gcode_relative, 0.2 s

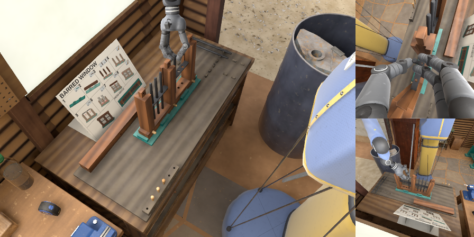R 738 -256 320, -28 47 -84, 96 12 -25, 4, tips 0 -16 176, 15 17 178, -15 5 174. Base. Camera 345 605 1239, 22 -51 -83, -91 -41 0

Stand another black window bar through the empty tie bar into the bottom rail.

G91 G1 X0.0 Y0.0 Z0.0 A0.0 B0.0 C0.0 S13.5
M100 (thumb) 0.0 -0.9 -0.4
M100 (index) 0.0 -1.1 -0.5
M100 (middle) 0.0 4.9 1.0
